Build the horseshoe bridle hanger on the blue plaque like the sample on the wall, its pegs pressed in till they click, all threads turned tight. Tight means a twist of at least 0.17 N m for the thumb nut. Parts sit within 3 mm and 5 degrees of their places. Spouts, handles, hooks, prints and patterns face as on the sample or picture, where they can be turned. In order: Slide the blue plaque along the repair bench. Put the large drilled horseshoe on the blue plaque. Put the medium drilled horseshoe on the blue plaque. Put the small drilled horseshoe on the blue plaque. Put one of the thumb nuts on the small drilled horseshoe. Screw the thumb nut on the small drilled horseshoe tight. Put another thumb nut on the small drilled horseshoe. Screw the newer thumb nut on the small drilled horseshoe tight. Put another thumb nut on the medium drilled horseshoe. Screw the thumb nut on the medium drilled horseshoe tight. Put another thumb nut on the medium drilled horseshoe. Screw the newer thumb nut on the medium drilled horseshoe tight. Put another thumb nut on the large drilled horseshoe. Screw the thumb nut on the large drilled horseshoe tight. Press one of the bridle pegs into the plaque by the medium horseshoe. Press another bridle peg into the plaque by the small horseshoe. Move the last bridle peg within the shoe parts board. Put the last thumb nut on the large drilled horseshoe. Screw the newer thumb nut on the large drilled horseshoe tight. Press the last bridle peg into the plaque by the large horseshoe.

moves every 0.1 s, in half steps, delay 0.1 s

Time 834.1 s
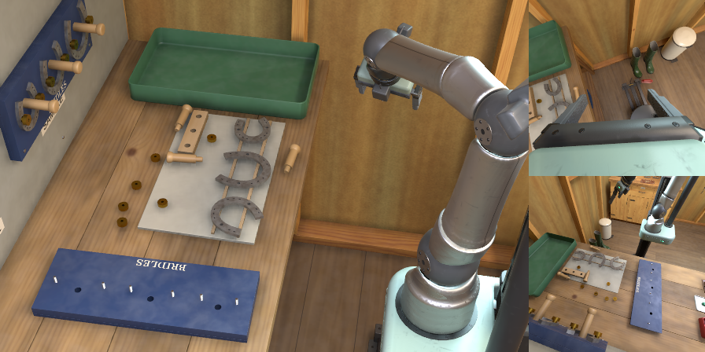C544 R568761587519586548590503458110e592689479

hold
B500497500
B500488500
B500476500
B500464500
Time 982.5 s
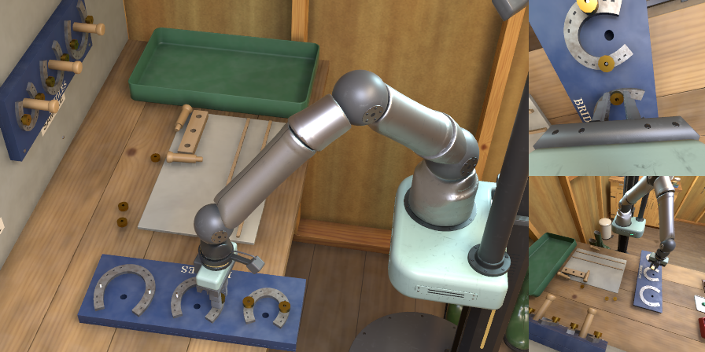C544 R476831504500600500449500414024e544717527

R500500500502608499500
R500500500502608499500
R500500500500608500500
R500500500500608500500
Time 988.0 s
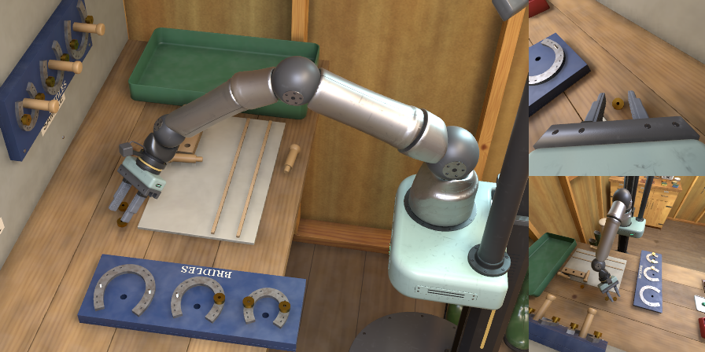C544 R415832567446569452433500574041e516739572

hold
R500508500
R500516500
R500524500501500502500
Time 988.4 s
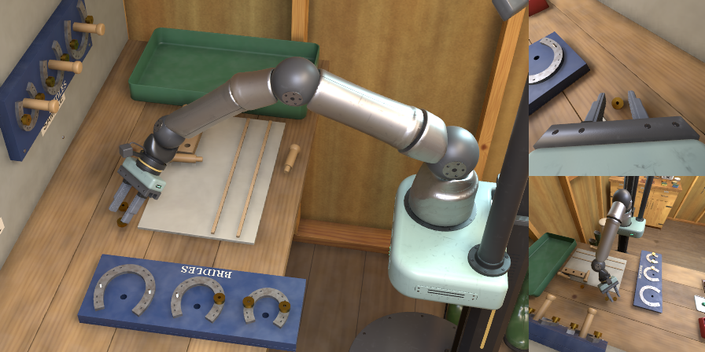C544 R415834567447569452433500575041e516740572

R500528500
R501526502500500500500
R501516502
R500506500
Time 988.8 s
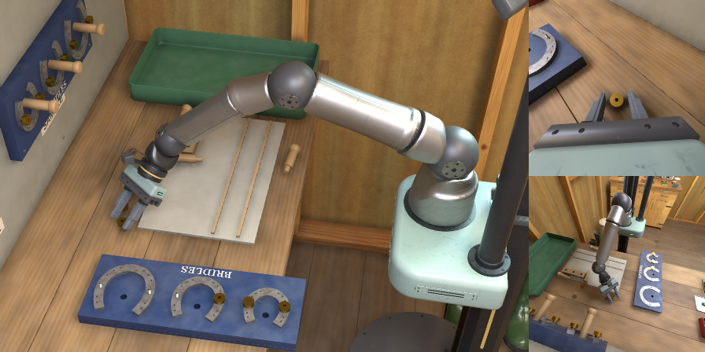C544 R415839567446569452433500574041e515743574

hold
hold
R500500500500500500460
hold
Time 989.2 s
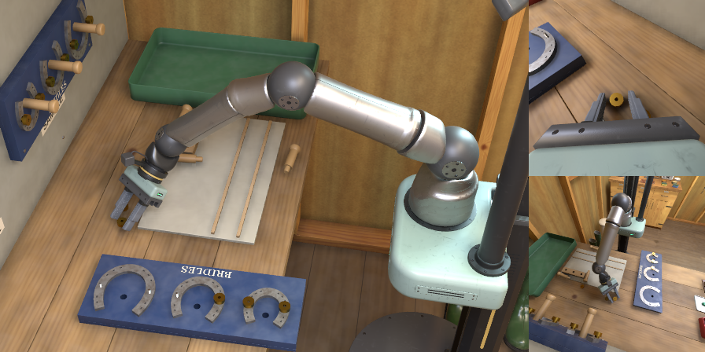C544 R415839567446569452433500574026e514743574

hold
hold
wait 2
R500488500e502494491
R501476498
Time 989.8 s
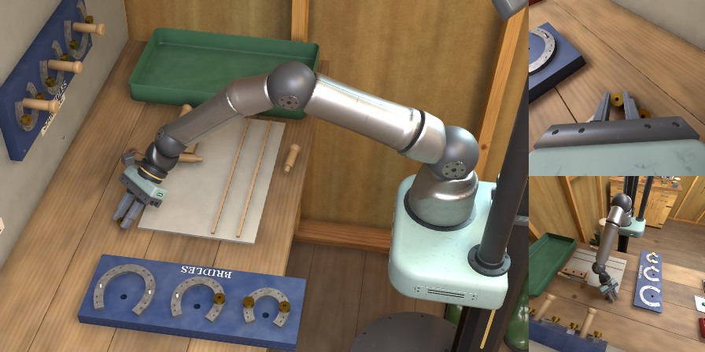C544 R415838567446569452433500574022e515743573

R509460485
R518450473500498500500
R532460448500496500500
R545478426500494500500
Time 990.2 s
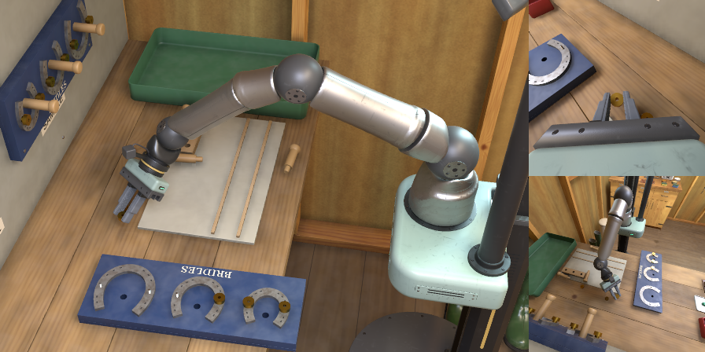C544 R419829560447569451432500574022e519734569

R553488416500494500500
R554492414500494500500
R553494416499494498500e528464464
R551494417499494498500e527468462
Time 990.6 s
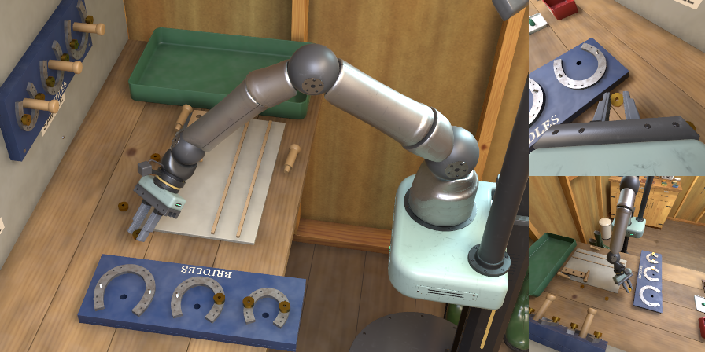C544 R431827541449569449429500571022e526724562

R552494414500494500500
R553494416500494500500
R554492416500494500500
R553492416500494500500
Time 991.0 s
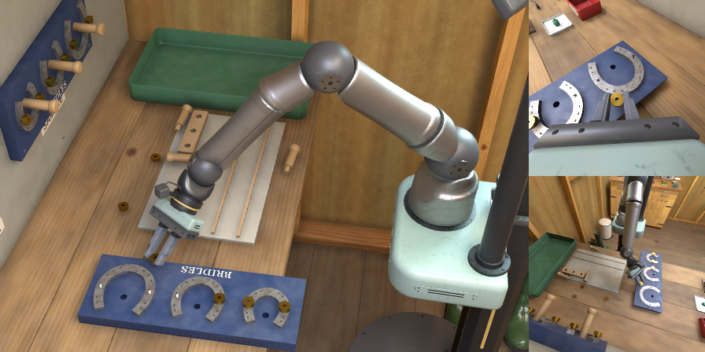C544 R443825522451569447426500567022e532718555

R546494424
R539496436499496498500
R528496456
R518498473500498500500
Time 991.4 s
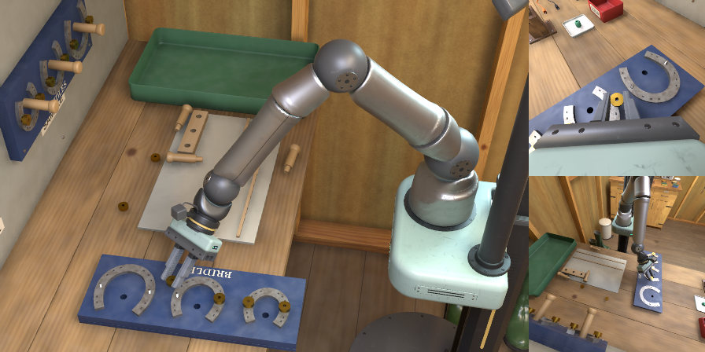C544 R451824509453569445424500565022e536714551

R507502488
R501504498
hold
R500502500
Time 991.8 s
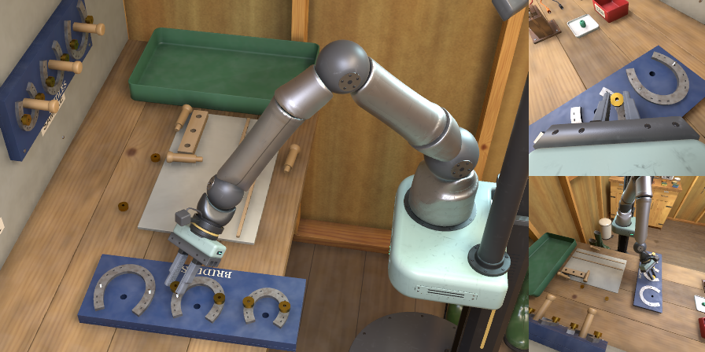C544 R452825507453569445424500565022e537714550

hold
hold
hold
R500506500
R500512500
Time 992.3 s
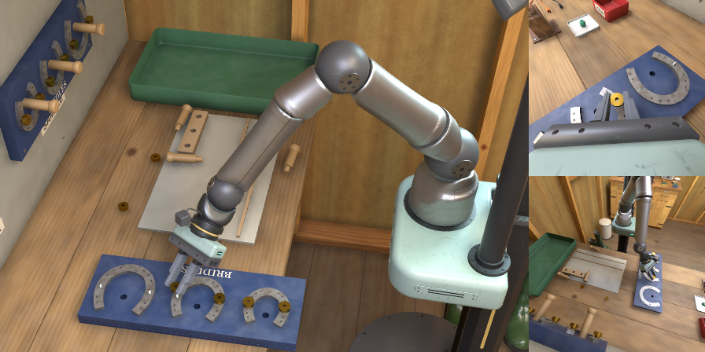C544 R453826507453569445424500565022e536715550

R500512500
R500510500
R500512500
R500516500
